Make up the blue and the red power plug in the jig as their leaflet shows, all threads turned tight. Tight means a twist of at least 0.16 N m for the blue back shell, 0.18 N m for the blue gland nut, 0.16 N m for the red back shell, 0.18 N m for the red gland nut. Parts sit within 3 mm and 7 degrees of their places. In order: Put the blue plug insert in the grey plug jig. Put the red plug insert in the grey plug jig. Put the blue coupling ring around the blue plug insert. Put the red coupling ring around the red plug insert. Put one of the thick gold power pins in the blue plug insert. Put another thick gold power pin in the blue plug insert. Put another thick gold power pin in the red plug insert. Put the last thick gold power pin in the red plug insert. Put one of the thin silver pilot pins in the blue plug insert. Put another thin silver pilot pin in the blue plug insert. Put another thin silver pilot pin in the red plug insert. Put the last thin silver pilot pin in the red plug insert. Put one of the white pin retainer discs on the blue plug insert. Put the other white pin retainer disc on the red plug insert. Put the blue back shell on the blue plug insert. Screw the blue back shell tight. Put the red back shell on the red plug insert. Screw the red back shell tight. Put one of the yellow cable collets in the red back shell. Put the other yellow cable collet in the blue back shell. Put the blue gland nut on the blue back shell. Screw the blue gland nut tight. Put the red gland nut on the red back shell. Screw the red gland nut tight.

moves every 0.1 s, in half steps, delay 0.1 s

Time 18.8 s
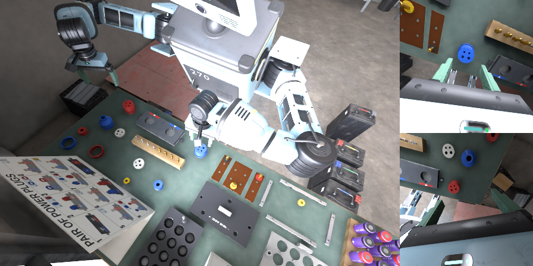C558 R406641395500600500400500504110e389605468 L508662340500600500408500539063e575609302

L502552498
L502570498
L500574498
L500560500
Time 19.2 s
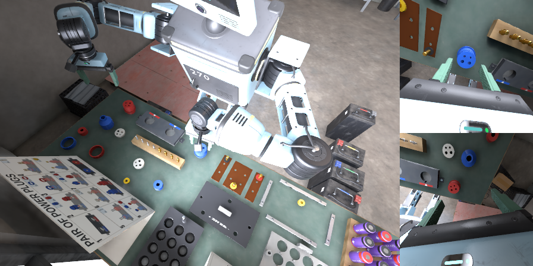C558 R406641395500600500400500504110e389605468 L508674339500600500408500539063e575618302

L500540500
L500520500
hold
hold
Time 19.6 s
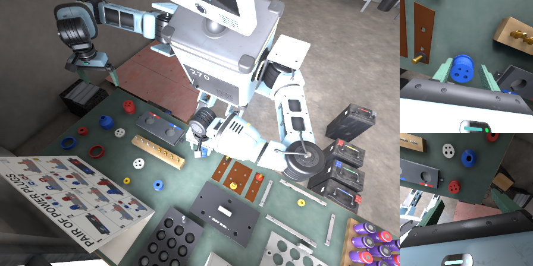C558 R406641395500600500400500504110e389605468 L508681339500600500408500539063e575621302

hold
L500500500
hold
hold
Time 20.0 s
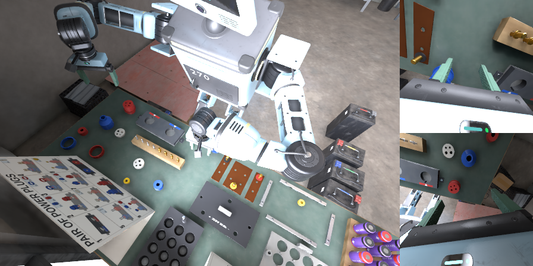C558 R406641395500600500400500504110e389605468 L508681339500600500408500539063e575621302

L500474500
L500446500500502500500e500464498
L507420505500510500500e504448499
L515416510500516500500e510450499
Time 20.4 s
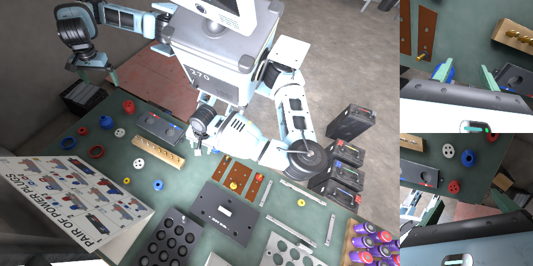C558 R406641395500600500400500504110e389605468 L508674339500600500409500540063e576614302

L515458508500514500500
L509506505500508500500
L504526503
L500522500
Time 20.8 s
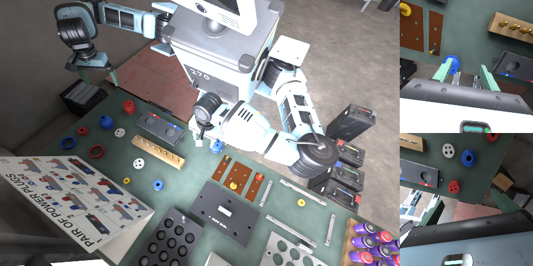C558 R406641395500600500400500504110e389605468 L511667341500600500412500548063e577613302

hold
L500504500
hold
hold
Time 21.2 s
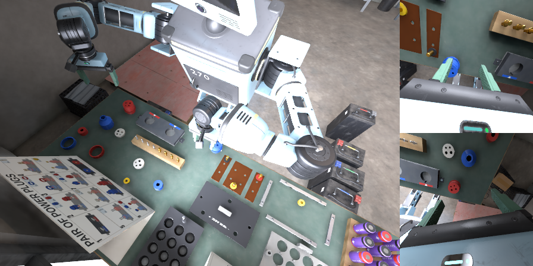C558 R406641395500600500400500504110e389605468 L511669341500600500412500548063e577614302

hold
L515490506500530500500
L533482511500562500500
L539480513500580500500
L539482511500588500500e532486500
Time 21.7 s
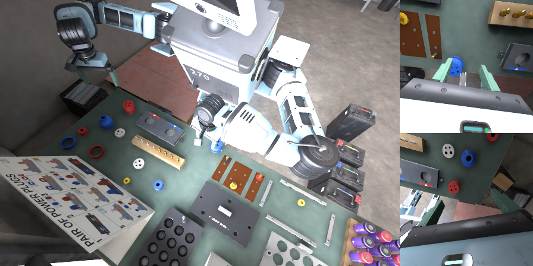C558 R406641395500600500400500504110e389605468 L515667342500600500430500572063e581613302

L539482513500590500500e534482501
L539486513500586500500
L531506510500560500500
L517528506502532500500
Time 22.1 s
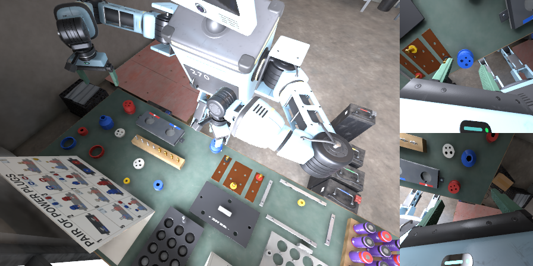C558 R406641395500600500400500504110e389605468 L523664345500600500487500599063e588611302

L506530503
L502520500
L500510500498500500500
hold
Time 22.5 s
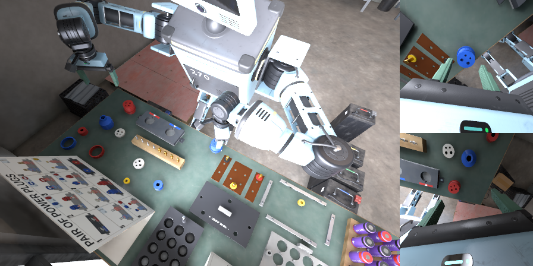C558 R406641395500600500400500504110e389605468 L525669345500600500496500600063e589614302

hold
hold
hold
L500528498
L500556498
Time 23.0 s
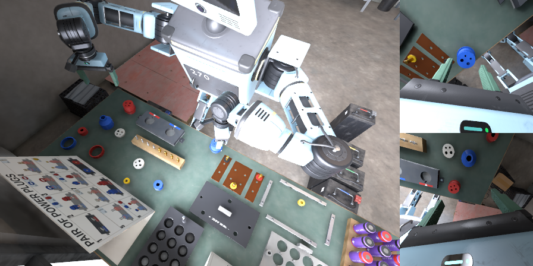C558 R406641395500600500400500504110e389605468 L525671345500600499496501600063e588616302

L502560500
L500544500
L500524500
hold
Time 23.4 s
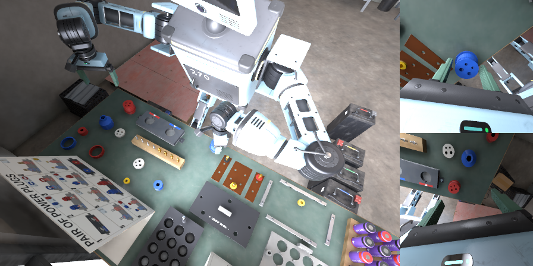C558 R406641395500600500400500504110e389605468 L525681345500600500496500600063e589622303

hold
hold
L500500500502500500460
L500500500502500500460
L500500500500500500460
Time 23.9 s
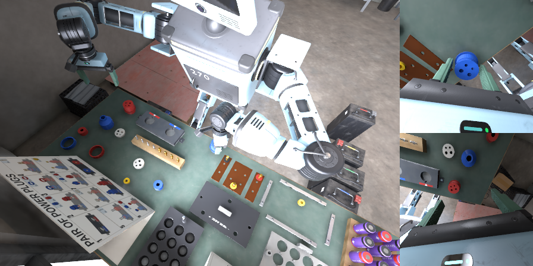C558 R406641395500600500400500504110e389605468 L525681345500600500496500600048e589622303

L500500500500500500490
L500500500500500500490
L500500500500500500490
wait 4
L498474500500496500500
L494444501500490500500e493462495
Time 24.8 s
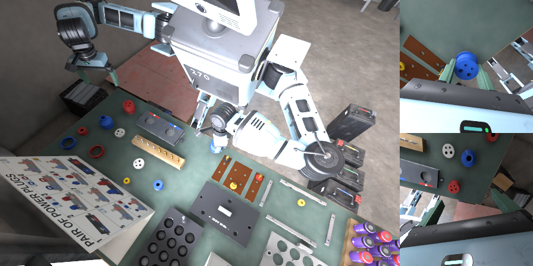C558 R406641395500600500400500504110e389605468 L525681345500600500495500600047e589621303

L479418507500474500500e471444494
L460406515500456498500
L430418523500440498500
L409440530500432498500
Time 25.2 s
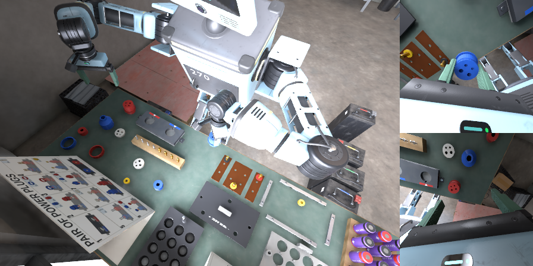C558 R406641395500600500400500504110e389605468 L519663347500600500471500596047e577610302

L394466534500428498500e377464515
L388486537498424500500
L386502539498424500500
L388516537500428502500
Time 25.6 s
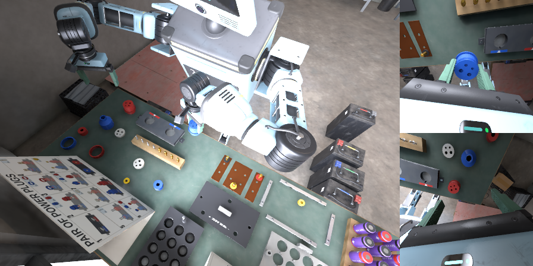C558 R406641395500600500400500504110e389605468 L495657355501600500425501566047e550604307

L399540533500436502500
L416560527500448502500
L449566517500466502500
L481560505500482502500
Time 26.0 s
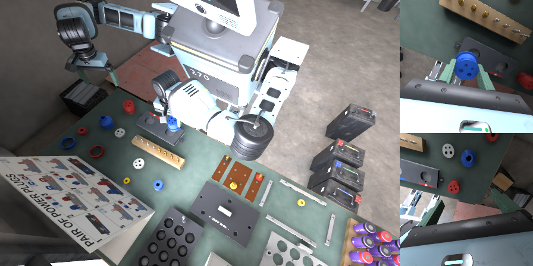C558 R406641395500600500400500504110e389605468 L475666362501600500404501528047e534609314

L496544499
L500526498
L500514500500500500500
hold
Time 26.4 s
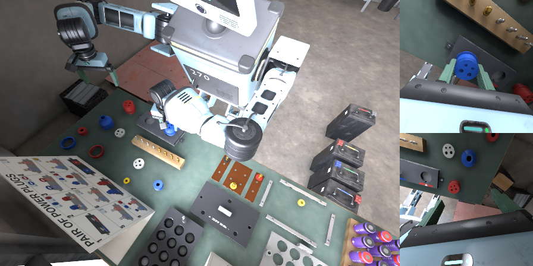C558 R406641395500600500400500504110e389605468 L474674362500600500403500523047e534613314

hold
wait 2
L500500502
L497502504500502500500e495494503
L495504507
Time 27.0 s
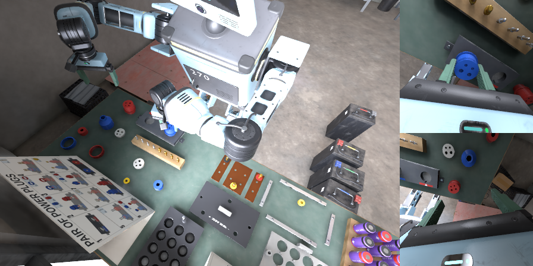C558 R406641395500600500400500504110e389605468 L474675363500600500403500524047e533613314

L495504505500502500500
L500506502
hold
L500502500
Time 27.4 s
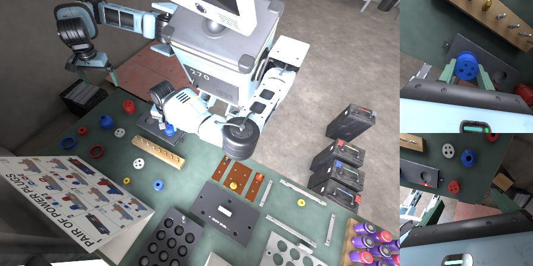C558 R406641395500600500400500504110e389605468 L474676363500600500403500525047e533613315

L500504500
L500504500
L500500500
hold
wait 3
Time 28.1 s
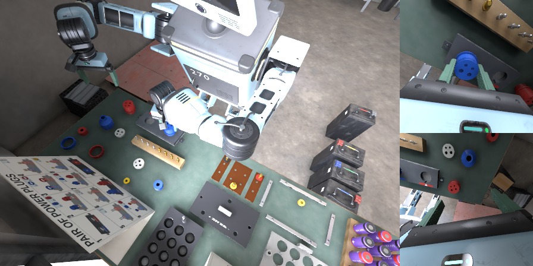C558 R406641395500600500400500504110e389605468 L473676364500600500403500525047e532613315

hold
L500498500
hold
L500496500
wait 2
L500502500
L498504500
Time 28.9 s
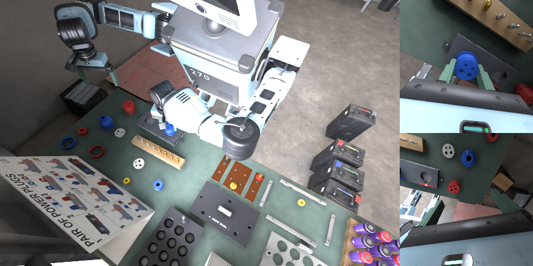C558 R406641395500600500400500504110e389605468 L473676364500600500403500525047e532613315

L498504500
L500504502
hold
L500504500
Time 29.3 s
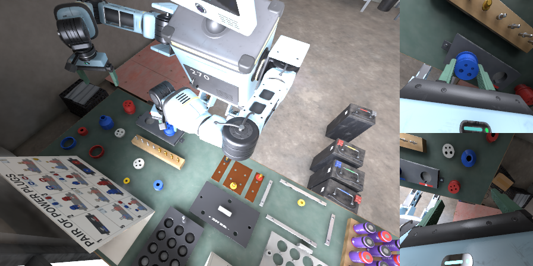C558 R406641395500600500400500504110e389605468 L473676364500600500403500525047e532614315

L500506500
L500508500
L500508500
L500510500
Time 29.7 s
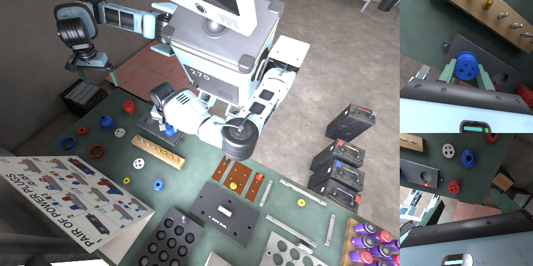C558 R406641395500600500400500504110e389605468 L473678364500600500403500525047e532615315

L500510500
L500508500
L500504500
L500502500
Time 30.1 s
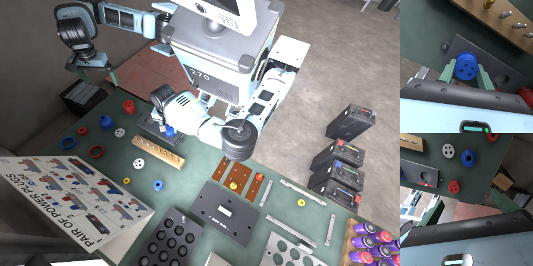C558 R406641395500600500400500504110e389605468 L473680364500600500403500525047e532615315

L500504500
hold
L500500500
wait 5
L500500500500500500511
hold
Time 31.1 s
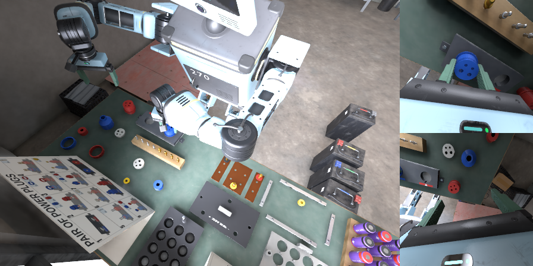C558 R406641395500600500400500504110e389605468 L473680364500600500403500525047e532616315

hold
hold
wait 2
R518526502500500500489 L500472500
R538554505500500500462 L506444497
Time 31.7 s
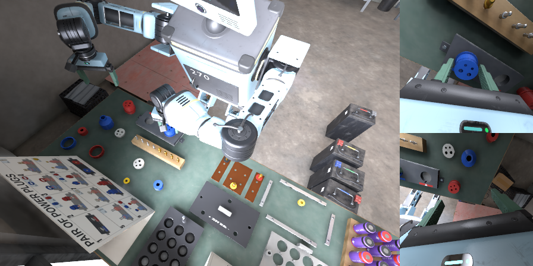C558 R406642395500600500400500504110e389605468 L473679364500600500403500525058e532614315

R557580510500498500500 L529430480500502500500
R565594511500498500474 L558432461500506500503
R552588507 L580446444500508500500
R530572504 L592462434500508500503
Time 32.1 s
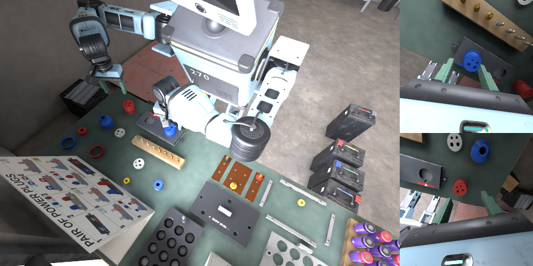C558 R418660397500600500400500503063e388610468 L482665358499600500404499527061e545607309

R512548502 L598474431500508500500
R502528500 L600480431500510498500e625490473
R500512500 L600482431500510498500e629490483
R500504500 L600482431500510498503e632494494
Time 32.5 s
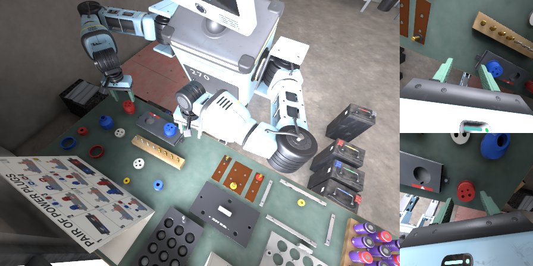C558 R421669397500600500400500503063e388612467 L503659343499600500406500534062e572605302

L600482431500512500500
L598482431500512500500
L598482431500512498500
L600482431500512498503
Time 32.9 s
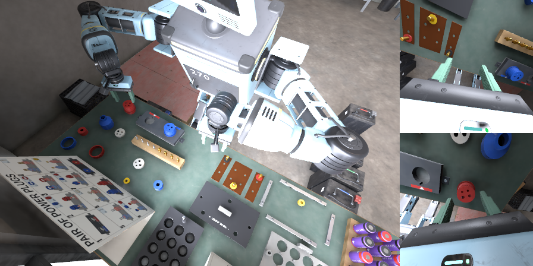C558 R421669397500600500400500503063e388612468 L525655328499600500409499541065e601606305

L601484429500510500500e617504548
L599484429500508500500
L596482430498508500500
L590484436498508500500
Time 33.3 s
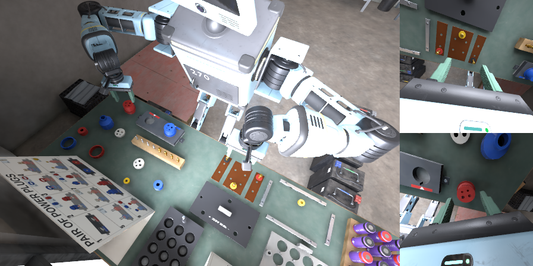C558 R421669397500600500400500503063e388612468 L549650311499600500413499549068e625608317

L574488448
L552490463500502498500
L527494479
hold
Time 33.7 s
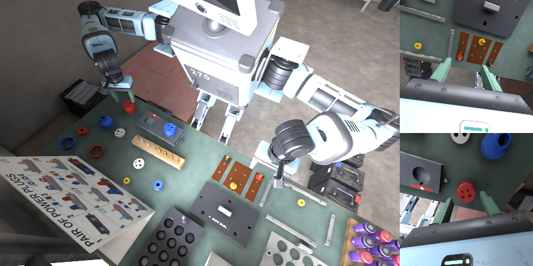C558 R421669397500600500400500503063e388612468 L561648303499600500414499551068e634609323

hold
hold
hold
R502518502
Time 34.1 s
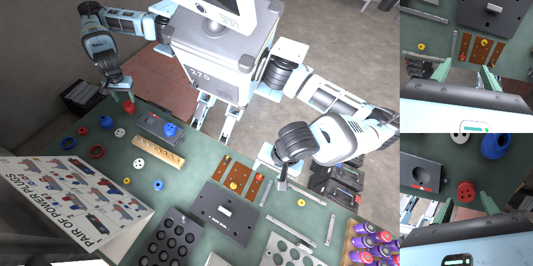C558 R421669397500600500400500503063e388612467 L561648303500600500414500551068e633609323

R503536506
R501544506
R500544502
R500536500e499500496
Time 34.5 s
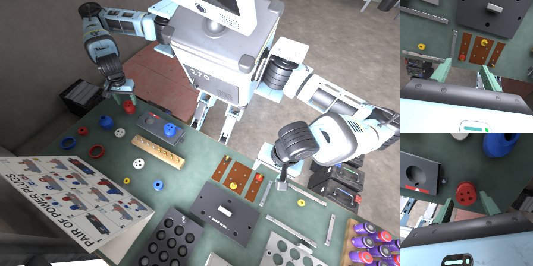C558 R421677398500600500400500503063e388615468 L561648303500600500414500551068e633609323

R500526500e498498498
R500514500e500502498 Le502496502
hold
hold
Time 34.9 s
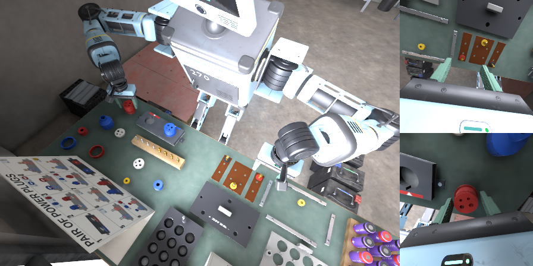C558 R421681398500600500400500503063e388614467 L561648303500600500414500551068e634609323

hold
hold
hold
R500500500500498500460
R500500500500498500460
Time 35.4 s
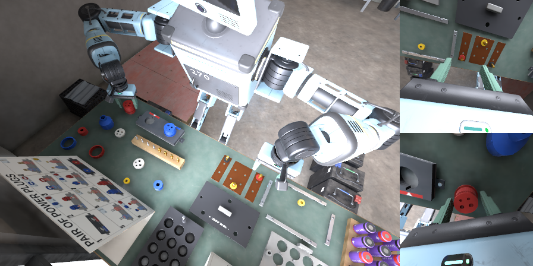C558 R421682398500600500400500503062e388615467 L561648303500600500414500551068e634609323

R500500500500500500460
R500500500500500500490
R500500500500500500490
R500500500500500500490
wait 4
R502474498500504500500
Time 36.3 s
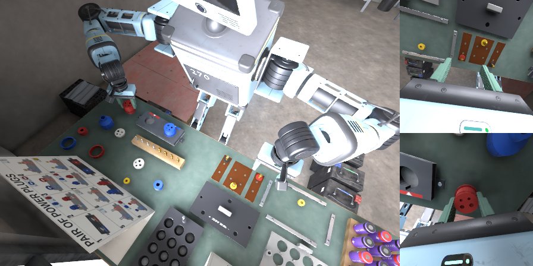C558 R421682398500600500400500503047e388615467 L561648303500600500414500551068e633609323

R505444495500508500500
R523422483500520500500
R545418468500532498500
R570440449502540500500
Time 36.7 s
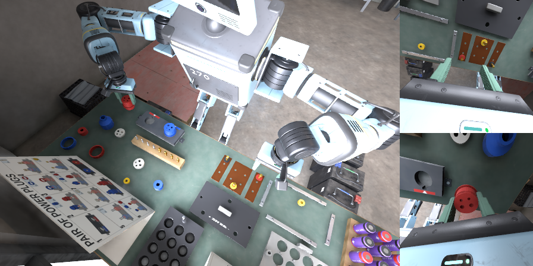C558 R426667394500600499402500517047e387610462 L561648303500600500414500551068e633609323

R585472437502544500500e495472372
R592504434500542498500e506480368
R583524439498538498500e517494379
R554542461500526500500e513514417
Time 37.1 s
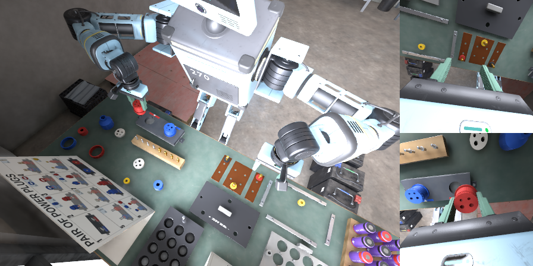C558 R444666381500600500411500546047e388606434 L561648303500600500414500551068e633609323

R525550483500512500500e505522462
R506542497
R500524500
R498512502
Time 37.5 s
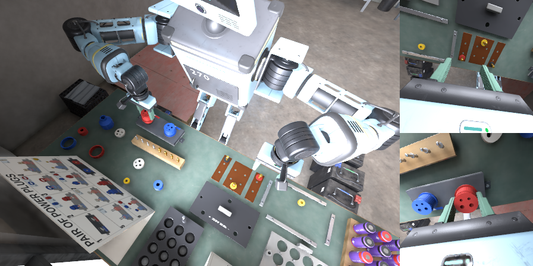C558 R448674379500600500414500551047e389610428 L561648303500600500414500551068e633609323

hold
R500500500
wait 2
R502500502
R503504505
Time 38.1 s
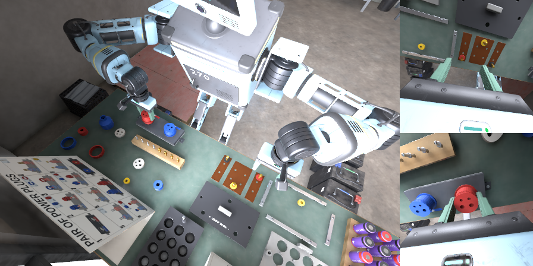C558 R448675379500600500414500551047e389611428 L561648303500600500414500551068e633609323

R503506506
R501504504
R500502502
hold
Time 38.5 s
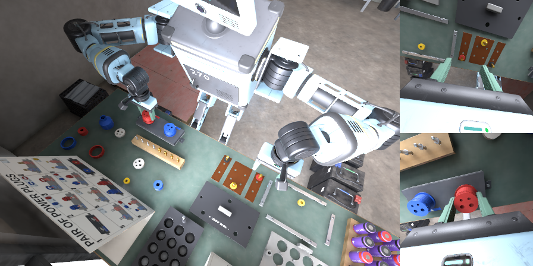C558 R448675380500600500414500551047e389611429 L561648303500600500414500551068e633609323

R500502500
R500504500
R502504500
R502504500
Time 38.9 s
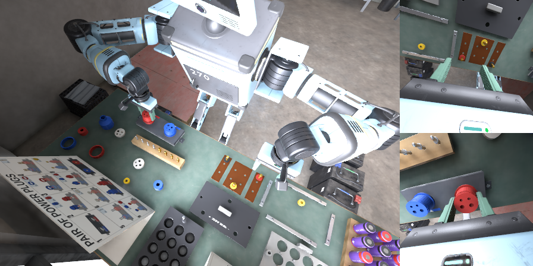C558 R448676380500600500414500551047e389612428 L561648303500600500414500551068e633609323

R500504500
R500506500
R500506500
R500508500
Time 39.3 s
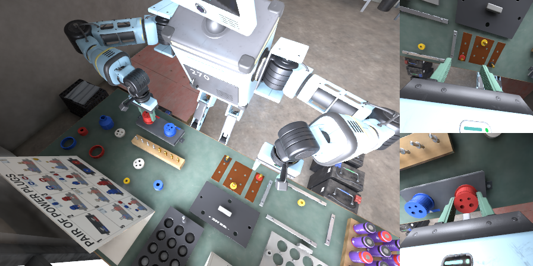C558 R448678380500600500414500551047e389612428 L561648303500600500414500551068e633609323

R500508500
R500508500
R500508500
R500508500
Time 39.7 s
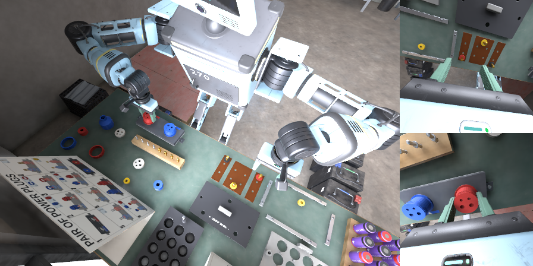C558 R448679380500600500414500551047e389614428 L561648303500600500414500551068e633609323

hold
R500502500
R500502500
hold
R500500500
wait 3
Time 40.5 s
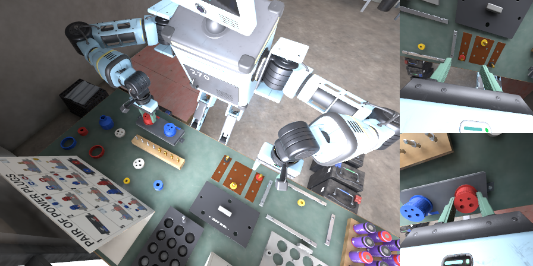C558 R448680380500600500414500551047e389614428 L561648303500600500414500551068e633609323

hold
hold
R500500500500500500511
hold
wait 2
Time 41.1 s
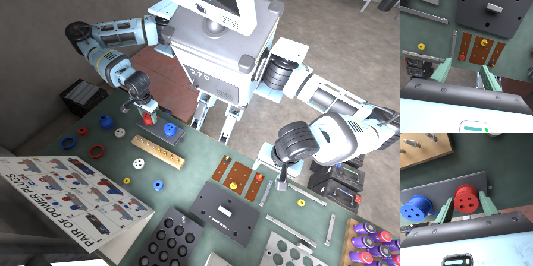C558 R448680380500600500414500551058e389614428 L561648303500600500414500551068e633609323

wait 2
R500472500
R494444497
R463436487
R427444474500500500504
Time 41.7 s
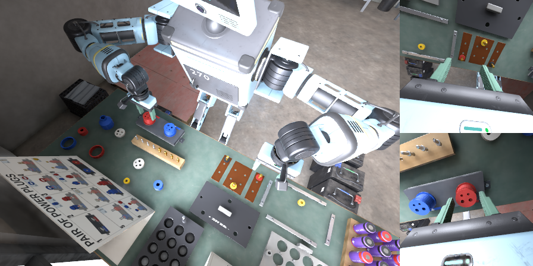C558 R445671379500600500414500551058e388610431 L561648303500600500414500551068e633609323

R400462464
R388482461
R383494458e496498526
R383500458500500500504e498498516
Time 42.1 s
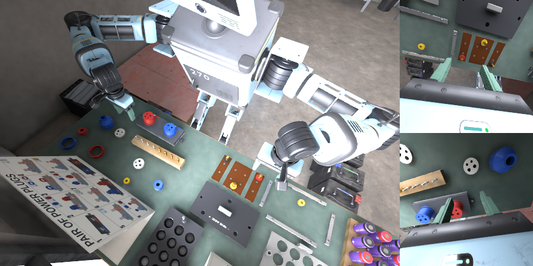C558 R422665370500600500414500551062e387608439 L561648303500600500414500551068e633609323

R383502458e499502504
R381504457e501502490
R381504455
R383504456498502502503
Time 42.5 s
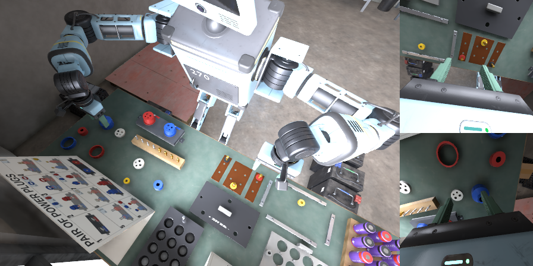C558 R396665361501600500414501551066e387609438 L561648303500600500414500551068e633609323

R383506456
R385510458500500502503
R393522459
R402532462
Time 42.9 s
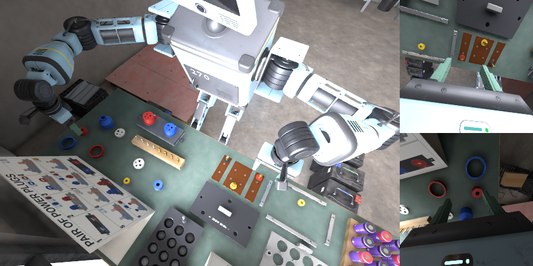C558 R372667353502600500414501552072e389611428 L561648303500600500414500551068e633609323

R431544472e517516448
R466552485
R489546494
R498530498
